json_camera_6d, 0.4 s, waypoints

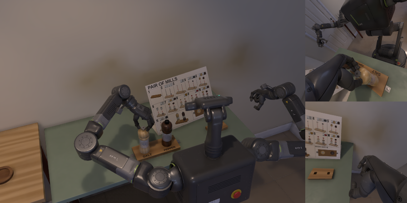R 556 20 1529, -37 74 56, -6 -62 78, 29, tips 16 17 107, 16 77 107, 6 43 74, -10 40 66, -21 40 59. L -47 131 1385, 2 78 63, -98 -12 17, 30, tips 16 -24 124, 24 -69 125, 6 -69 125, -10 -40 60, -22 -40 54. Base. Camera 1164, -2 -78 -63
{"right": {"position": [0.556, 0.020, 1.529], "rotation": [-0.925, -0.257, -0.279, -0.062, -0.624, 0.779], "gripper": 0.029, "thumb": [0.016, 0.017, 0.107], "index": [0.016, 0.077, 0.107], "middle": [0.006, 0.043, 0.074], "ring": [-0.010, 0.040, 0.066], "little": [-0.021, 0.040, 0.059]}, "left": {"position": [-0.047, 0.131, 1.385], "rotation": [-0.209, 0.616, -0.759, -0.978, -0.119, 0.173], "gripper": 0.030, "thumb": [0.016, -0.024, 0.124], "index": [0.024, -0.069, 0.125], "middle": [0.006, -0.069, 0.125], "ring": [-0.010, -0.040, 0.060], "little": [-0.022, -0.040, 0.054]}, "base": [0.000, 0.000, 0.000]}

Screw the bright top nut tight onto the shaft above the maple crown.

{"right": {"position": [0.556, 0.020, 1.528], "rotation": [-0.925, -0.256, -0.279, -0.062, -0.626, 0.778], "gripper": 0.029, "thumb": [0.016, 0.016, 0.107], "index": [0.016, 0.077, 0.107], "middle": [0.006, 0.043, 0.073], "ring": [-0.010, 0.040, 0.066], "little": [-0.021, 0.040, 0.059]}, "left": {"position": [-0.047, 0.132, 1.384], "rotation": [0.627, 0.480, -0.614, -0.779, 0.407, -0.477], "gripper": 0.029, "thumb": [0.015, -0.025, 0.124], "index": [0.024, -0.069, 0.125], "middle": [0.006, -0.068, 0.125], "ring": [-0.010, -0.041, 0.064], "little": [-0.021, -0.039, 0.059]}, "base": [0.000, 0.000, 0.000]}
